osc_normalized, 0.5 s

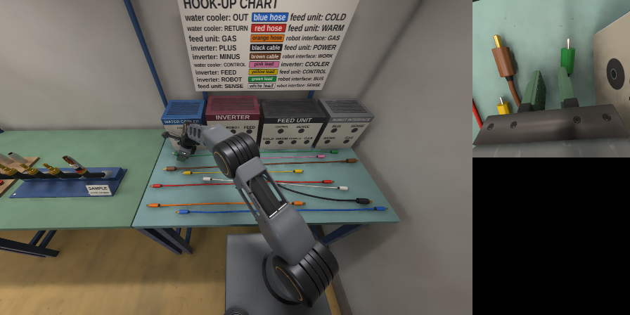R 543 425 25, -1 48 -88, 100 0 -1, 22. Base. Camera 17 164 628, 65 -2 -76, -3 -100 0

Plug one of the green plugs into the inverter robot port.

[-0.004, 0.000, 0.107, 0.000, 0.000, 0.000, 0.53, 0.000, 0.000, 0.000]
